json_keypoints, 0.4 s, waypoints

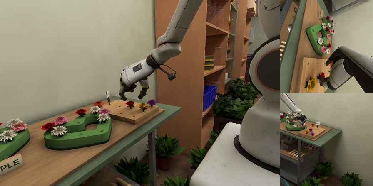R 595 -112 126, 47 -34 -82, 60 80 1, 35, tips 21 27 177, 21 105 178, 9 62 105, -14 57 94, -31 56 84. Base. Camera 92 404 318, 64 -73 -24, -76 -65 -6
{"arm": {"points": [538.8, -71.2, 223.4, 578.6, -134.2, 125.4, 611.2, -90.2, 125.7], "thumb": [20.9, 27.4, 176.8], "index": [20.9, 105.1, 177.6], "middle": [9.1, 61.9, 105.3], "ring": [-14.1, 57.1, 94.0], "little": [-30.8, 56.0, 84.3]}, "base": [0.0, 0.0, 0.000]}

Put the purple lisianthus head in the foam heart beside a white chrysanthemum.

{"arm": {"points": [534.9, -187.2, 210.1, 558.0, -258.5, 112.6, 599.6, -224.3, 112.3], "thumb": [20.3, 27.9, 176.1], "index": [20.8, 104.7, 177.6], "middle": [9.0, 61.3, 104.8], "little": [-30.5, 56.0, 84.5]}, "base": [-0.2, 0.0, 0.000]}
